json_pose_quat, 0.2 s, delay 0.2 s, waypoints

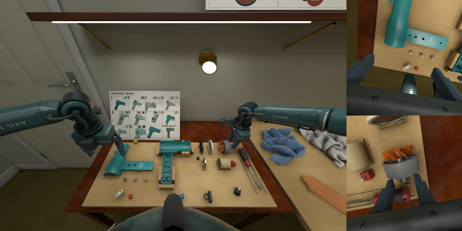R 506 -309 804, 0 0 -100, 100 0 0, 37. L 371 249 915, 1 -1 -100, 0 -100 1, 110. Base. Head 0 38. Camera 116 0 1290, 79 0 -61, 0 -100 0
{"right": {"position": [0.506, -0.309, 0.804], "rotation": [0.001, -0.708, -0.706, -0.002], "gripper": 0.037}, "left": {"position": [0.371, 0.249, 0.915], "rotation": [0.007, 1.000, 0.002, 0.004], "gripper": 0.110}, "base": [0.000, 0.000, 0.000], "head": [0.001, 0.662]}

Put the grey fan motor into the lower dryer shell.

{"right": {"position": [0.506, -0.308, 0.786], "rotation": [0.000, -0.705, -0.710, -0.002]}, "left": {"position": [0.370, 0.249, 0.914], "rotation": [0.009, 1.000, 0.004, 0.001]}}
